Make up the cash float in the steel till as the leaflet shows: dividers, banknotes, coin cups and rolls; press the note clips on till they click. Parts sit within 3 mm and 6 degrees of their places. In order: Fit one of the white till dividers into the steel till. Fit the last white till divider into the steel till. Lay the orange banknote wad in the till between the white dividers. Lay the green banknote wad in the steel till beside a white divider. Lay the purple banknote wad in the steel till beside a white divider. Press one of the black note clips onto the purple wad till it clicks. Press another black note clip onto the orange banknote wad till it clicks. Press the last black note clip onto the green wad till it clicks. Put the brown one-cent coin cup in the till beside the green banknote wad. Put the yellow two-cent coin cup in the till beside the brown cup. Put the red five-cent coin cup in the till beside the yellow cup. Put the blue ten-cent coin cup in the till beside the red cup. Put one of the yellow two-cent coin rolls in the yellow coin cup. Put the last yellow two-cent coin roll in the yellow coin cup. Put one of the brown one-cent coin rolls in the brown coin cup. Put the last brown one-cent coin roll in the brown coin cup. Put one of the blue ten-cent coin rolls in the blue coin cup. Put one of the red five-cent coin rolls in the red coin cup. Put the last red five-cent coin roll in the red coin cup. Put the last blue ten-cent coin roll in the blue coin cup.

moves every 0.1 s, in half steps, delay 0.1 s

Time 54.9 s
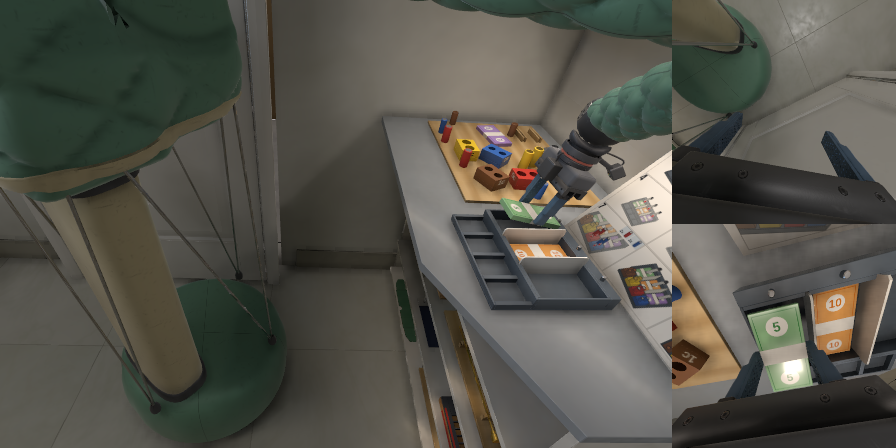C540 R612618404478597499505500400059e572499311 L342665478500600500422500563110e317565364

R499510494
R499506494
R498506498
R498510500
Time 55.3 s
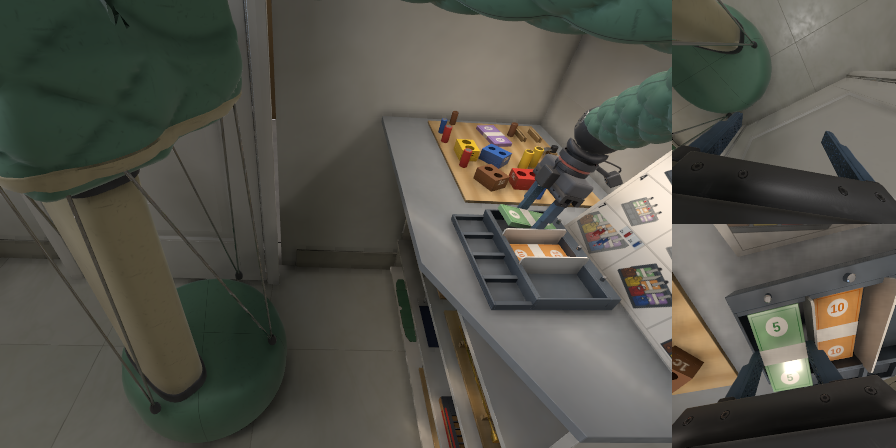C540 R612620403478597499506500400059e572500311 L342665478500600500422500563110e317565364

R500514500
R500508500
hold
hold
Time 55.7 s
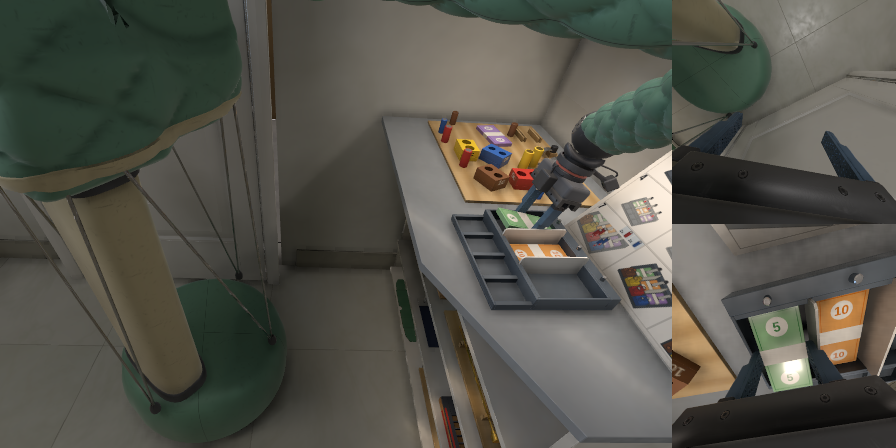C540 R612623403478597499506500400059e573501312 L342665478500600500422500563110e317565364

hold
R500502500
R500508500500500500510
R500506500500500500505
hold
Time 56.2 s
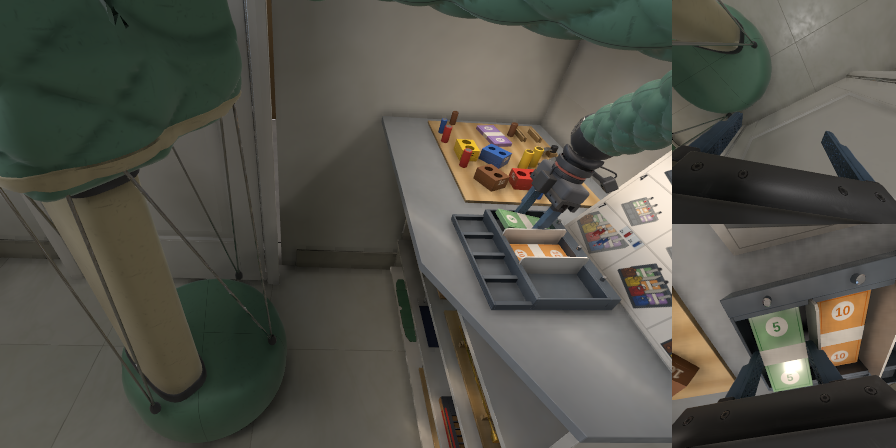C540 R612624403477597499506500400060e573502312 L342665478500600500422500563110e317565364

hold
R498500500500500500494
R500498500
R498494502
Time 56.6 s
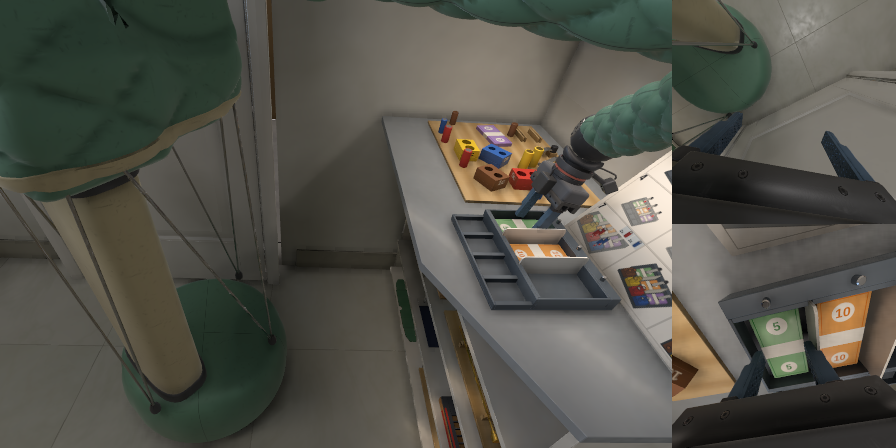C540 R612624403477597499506500400055e573502312 L342665478500600500422500563110e317565364

hold
hold
hold
R498468500
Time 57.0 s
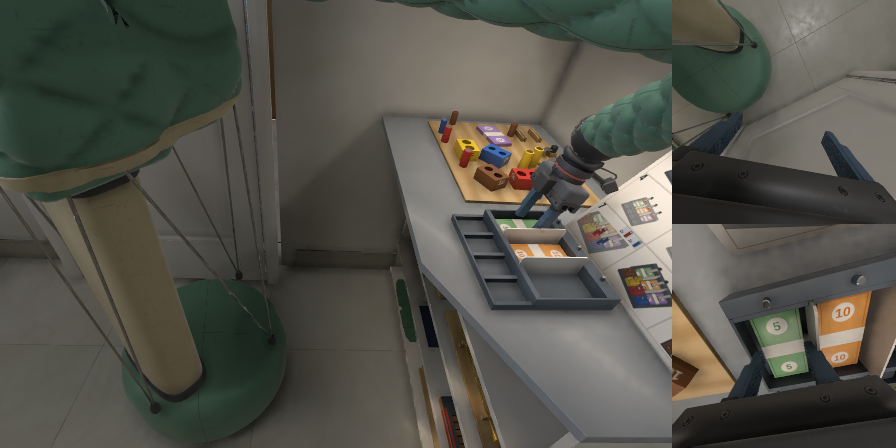C540 R612624403477597499506500400055e573502312 L342665478500600500422500563110e317565364

R499440504500502500500
R502440520500506498500
R503458540500512498521
R508478570501524496500
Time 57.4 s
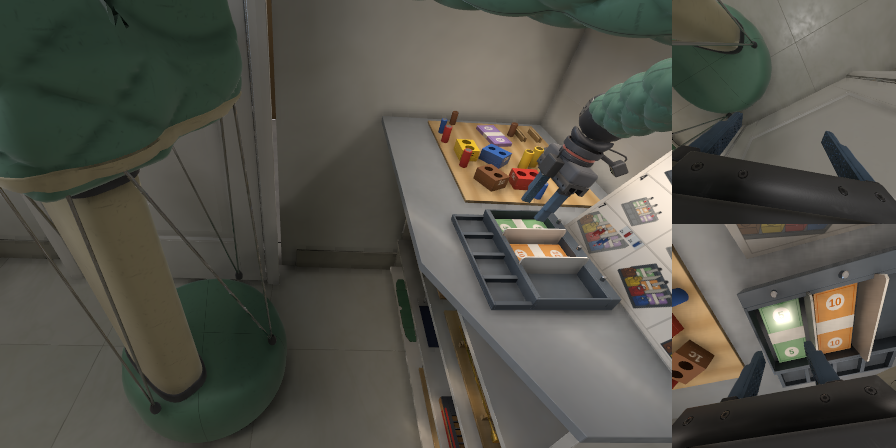C540 R612613407478598500501500400055e572499311 L342665478500600500422500563110e317565364

R513492593501532496500
R515498603499534496500
R516498605499536494500
R517498609498538492500
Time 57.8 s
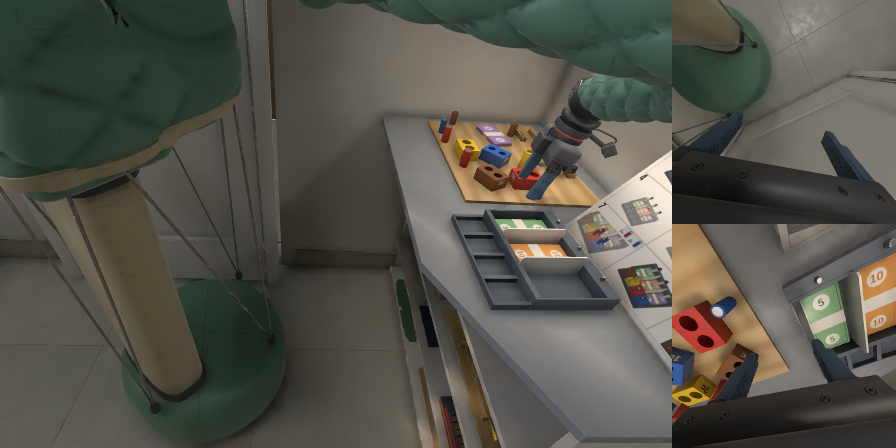C540 R616612428482598505476500403076e578511319 L342664478500600500422500563110e317565364

R514498608499536494500
R514498608499536494500
R515498603497536495500
R514496608497536495500e527560576
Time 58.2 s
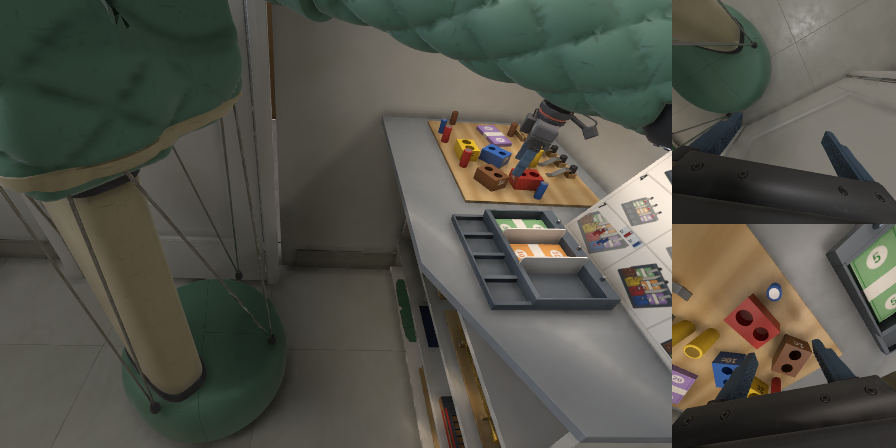C540 R619613451487599507450500413076e585527334 L342665478500600500422500563110e317565364

R515498603497536495500e526552580
R515496603496536493500
R513498604497536495500
R513496602497536495500
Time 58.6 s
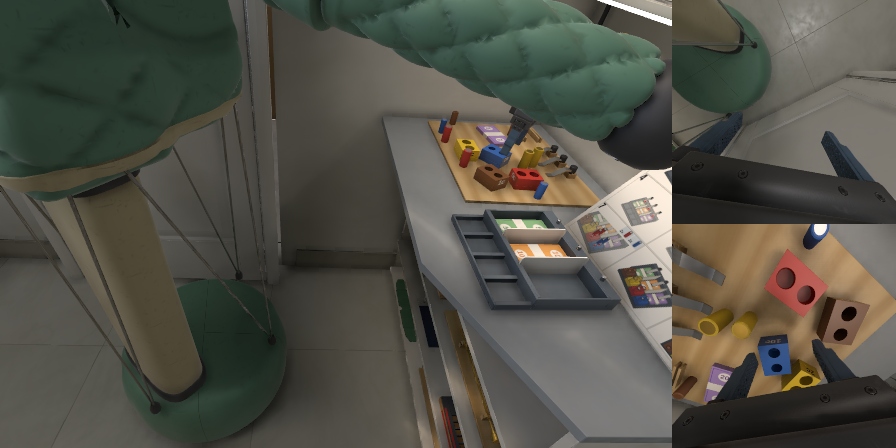C540 R623613474493600506428499430076e590538353 L342665478500600500422500563110e317565364

R513496602497536495500
R513496604497536495500
R515498601495534495500e511530602
R513498604495536495500
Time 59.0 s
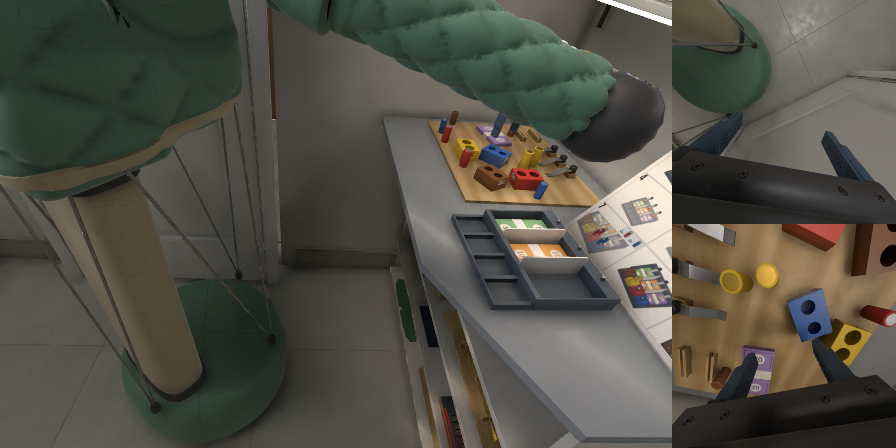C540 R627613497497600504412499452076e593547374 L342665478500600500422500563110e317565364

R513496602495536497500
R512496596495534497500
R511500584497530497500
R508516562497522497500
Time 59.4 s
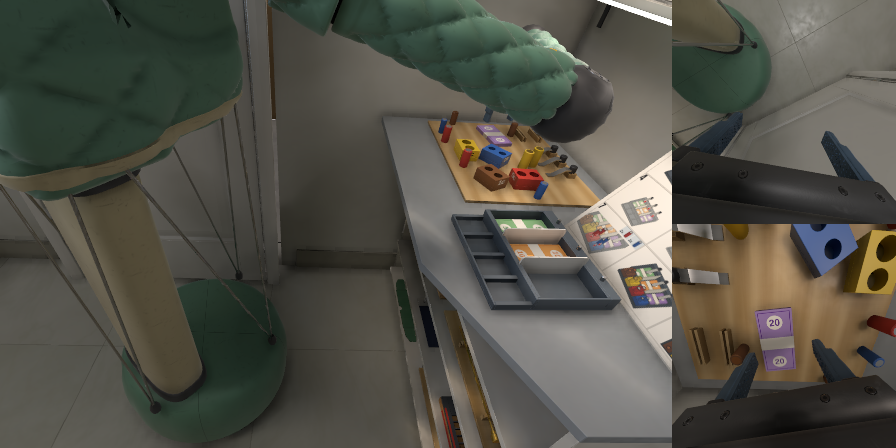C540 R630613517499600501403499476076e593552397 L342665478500600500422500563110e317565364

R503530542498514498500
R501530520500508498500
R500522508
R498510500
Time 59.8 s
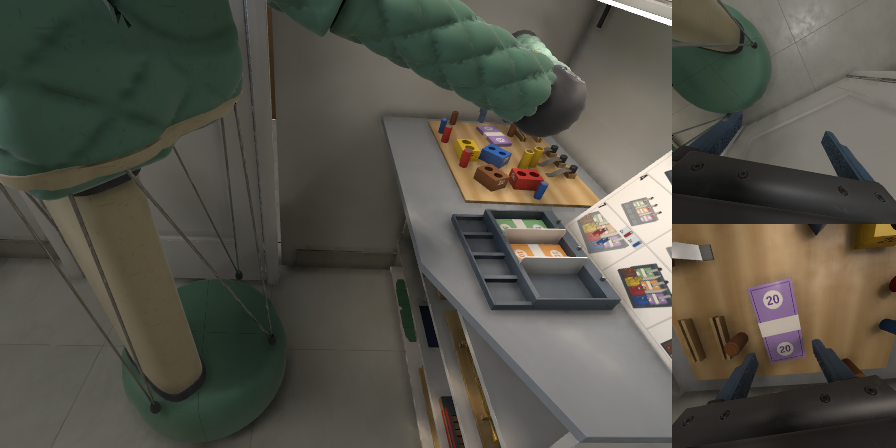C540 R631620523500600500401500483076e591556404 L342665478500600500422500563110e317564364

hold
R498496498
hold
hold
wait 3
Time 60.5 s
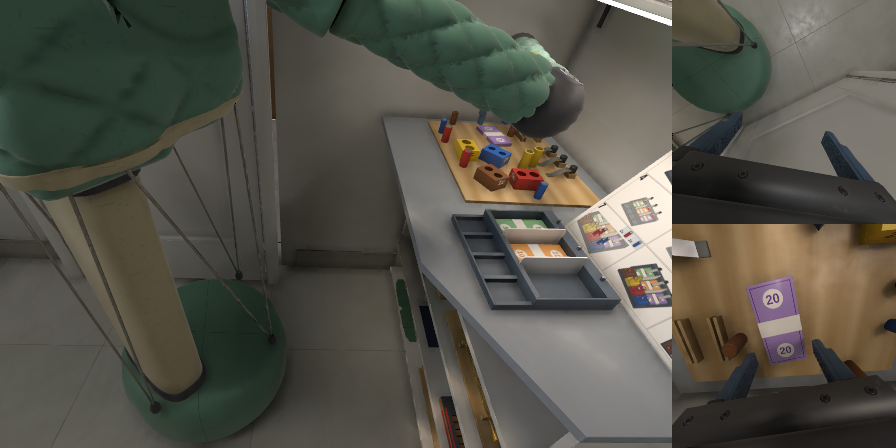C540 R631621523500600500402500483076e591556404 L342665478500600500422500563110e317565364

R496496499
hold
R498496498
hold
R498504498
R498518498e499500506
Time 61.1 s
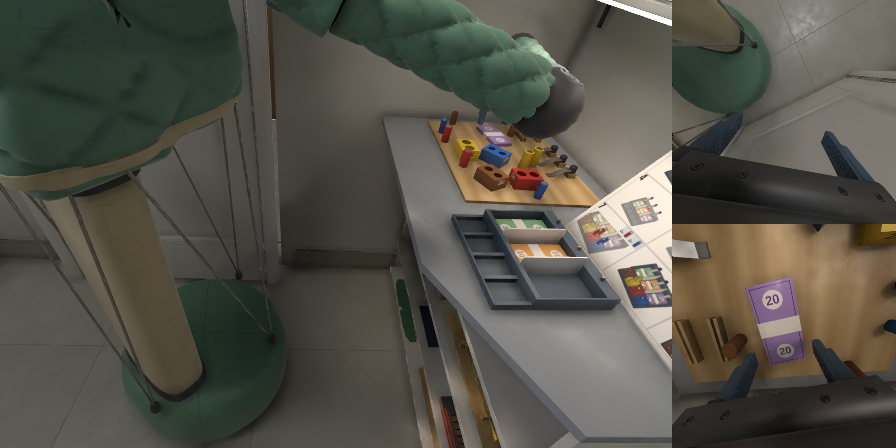C540 R631621523500600500402500483076e591556404 L342665478500600500422500563110e317565364

R498524498500502500500e497504507
R498518498
R498512498500500500500
R498506500
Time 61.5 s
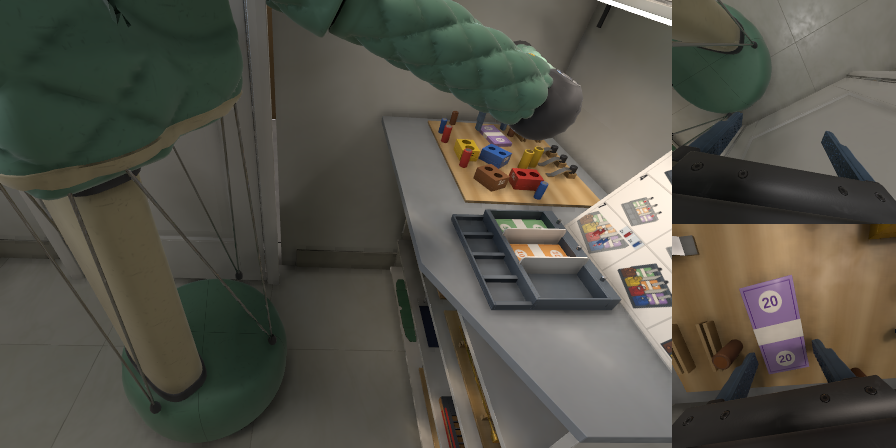C540 R631626523500600500401500483076e591557404 L342665478500600500422500563110e317564364

R498502500
hold
R498496500500500500460
R498496500500500500460
R498496500500500500460
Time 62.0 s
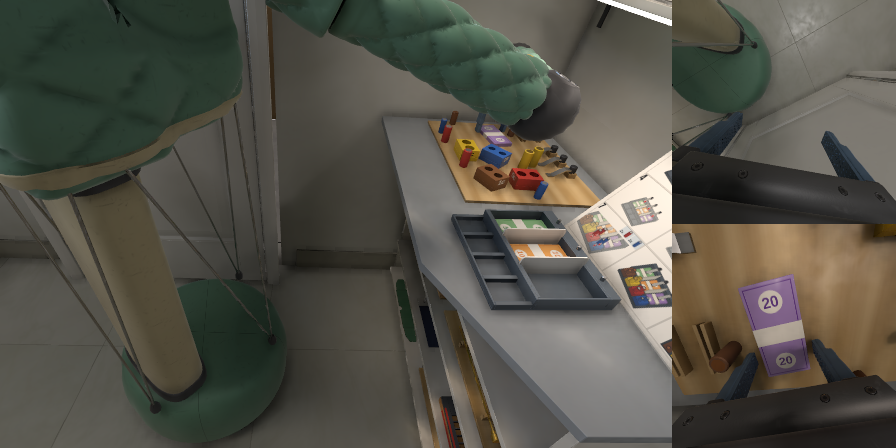C540 R631627523500600500401500483076e591557405 L342665478500600500422500563110e317564364

R498496498500500500460
R498496498500500500490
R498496500500500500490
R496496501500500500490
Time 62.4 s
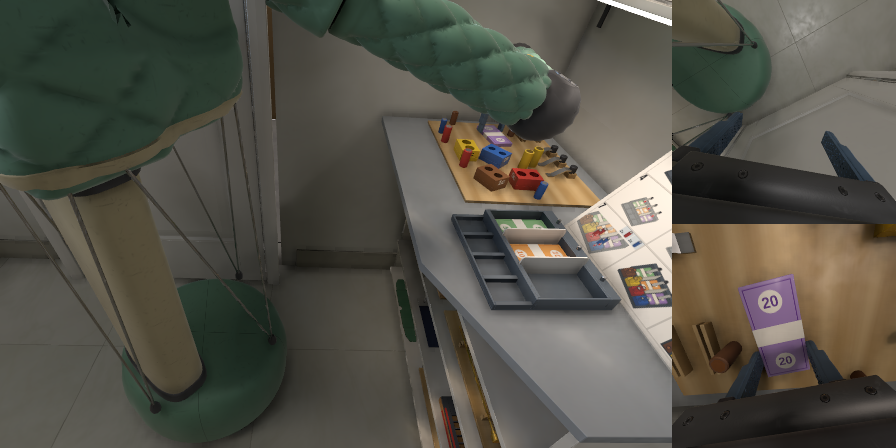C540 R631627523500600500401500483059e591557405 L342665478500600500422500563110e317564364

hold
hold
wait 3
R498470490500498500500
R495446479502496500500
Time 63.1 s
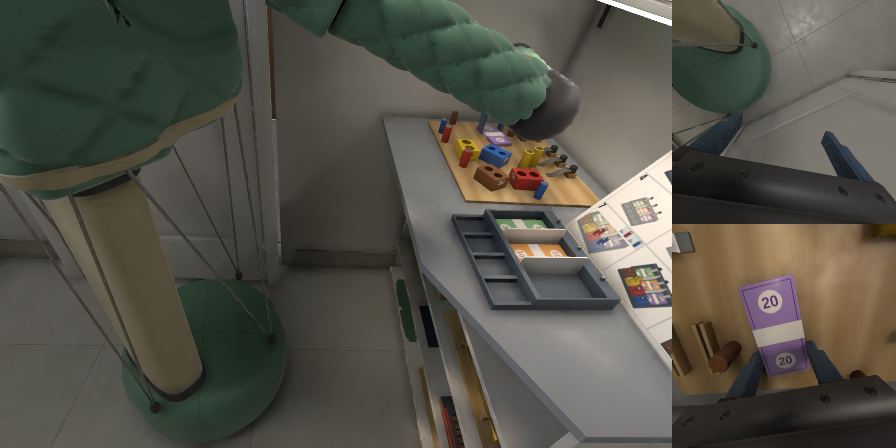C540 R631627523500600500401499483059e591557404 L342665478500600500422500563110e317564364

R491438451502488500500
R484446422502480500500
R485446405502476502500e512462401
R484448401500474502500
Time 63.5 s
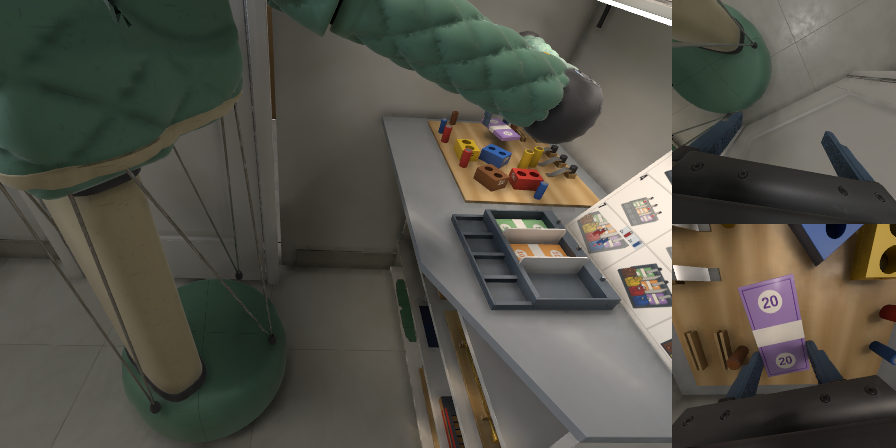C540 R629615510500600502404501472059e593550386 L342665478500600500422500563110e317564364

R483458399500472502500
R483470397502472502500
R481482389503472503500
R481492388501472504500
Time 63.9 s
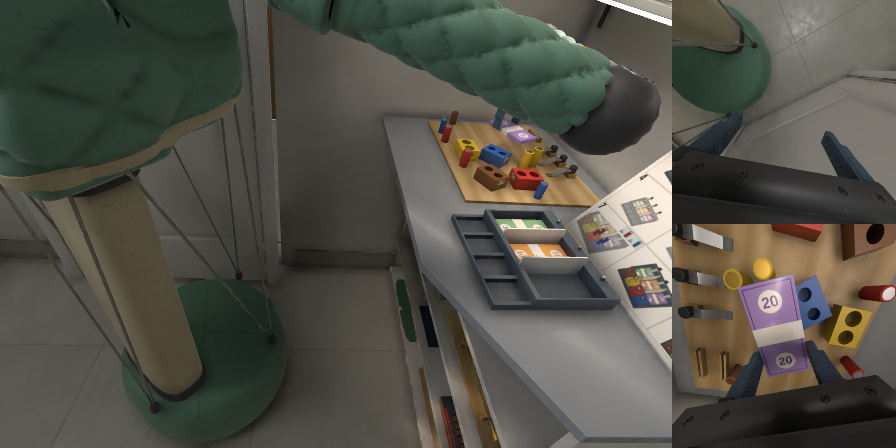C540 R626607488499600503412501453059e592542363 L342665478500600500422500563110e317565364

R481496389500472502500
R481496389502470502500
R481496391502470502500
R481498391500472502500
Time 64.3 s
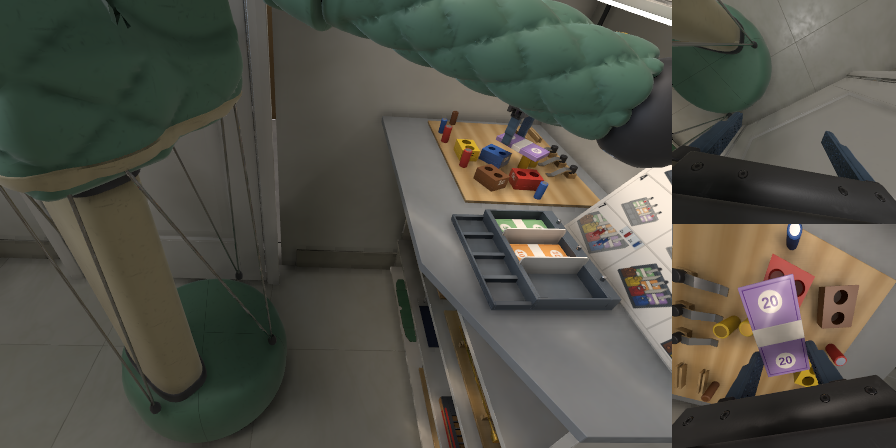C540 R622607464497600504424501436059e588531341 L342664478500600500422500563110e317565364

R481498389500472502500
R480496394501472504500
R480496392501472504500
R481498389501472504500
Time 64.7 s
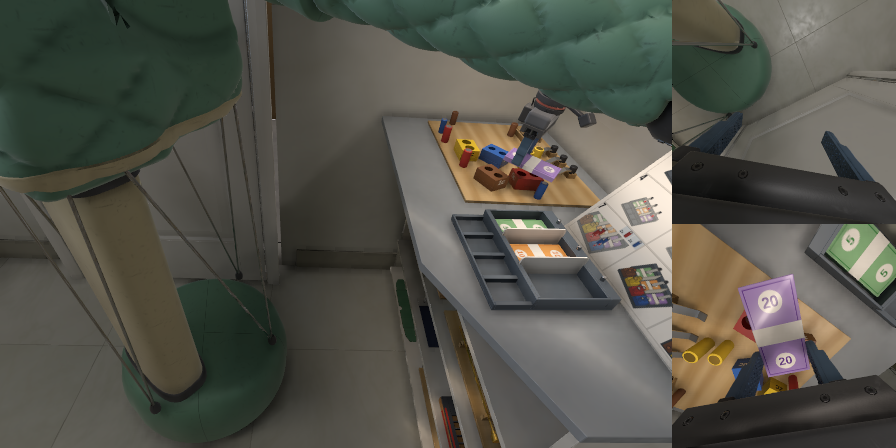C540 R618607441495600504439500421059e580515323 L342665478500600500422500563110e317565364

R483496389500472502500
R481496391500472502500
R481496388500472502500
R481496389501472504500e454424449
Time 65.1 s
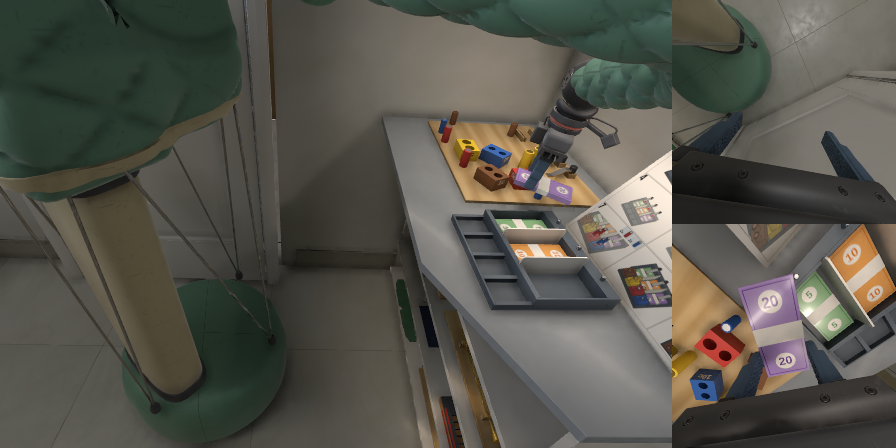C540 R615608417492600504457500410059e571497310 L342665478500600500422500563110e317565364

R481496391501472504500
R481498389500472502500
R481498389498472502500
R482498393498472502500
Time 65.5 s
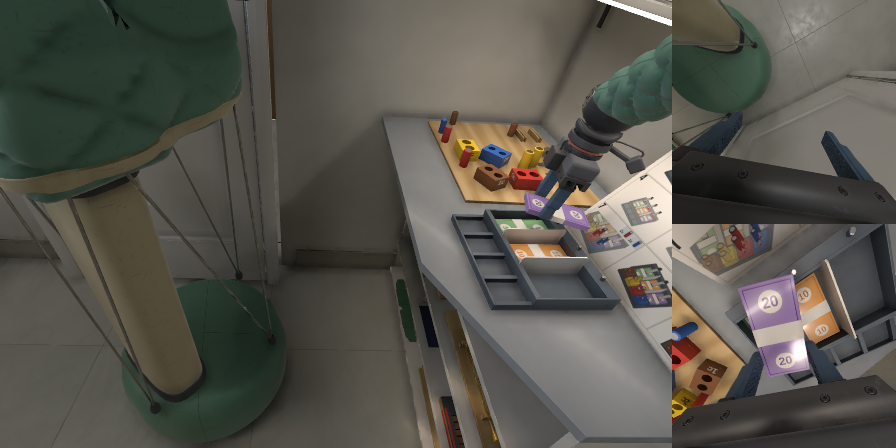C540 R611608393490599503477500403059e562481302 L342664478500600500422500563110e317565364

R484498393498472502500
R483498399498474502500e462456478
R486502413498478502500
R489506433500482502500
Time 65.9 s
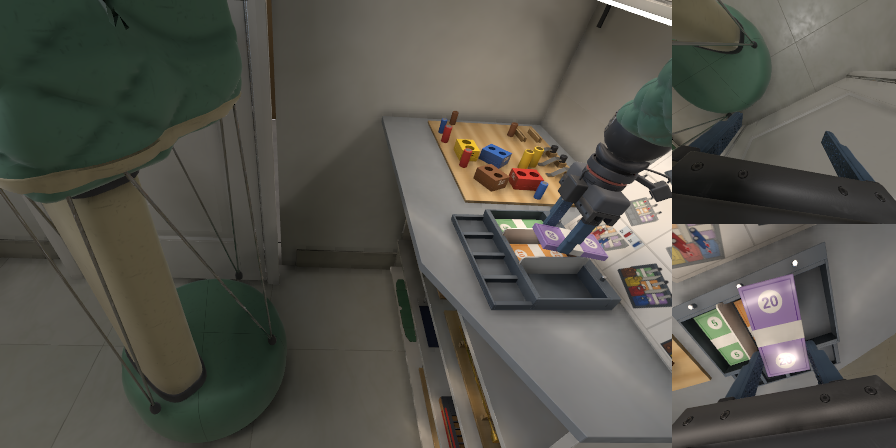C540 R607608370488599500498500400059e553470297 L342664478500600500422500563110e317565364

R492512455498488502500
R496512474498494500500
R498508490
hold
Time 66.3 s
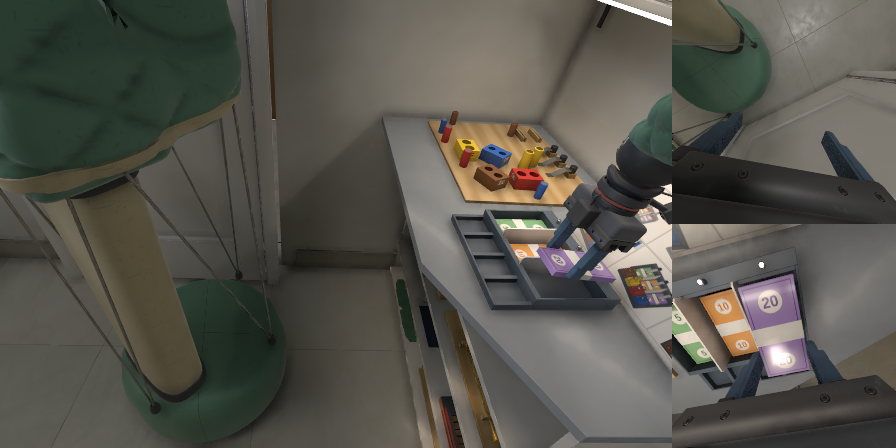C540 R606611361487599499505499400059e552468296 L342665478500600500422500563110e317565364

R498498502500500500500
hold
R501500504
R501518506500498502500
R502536508
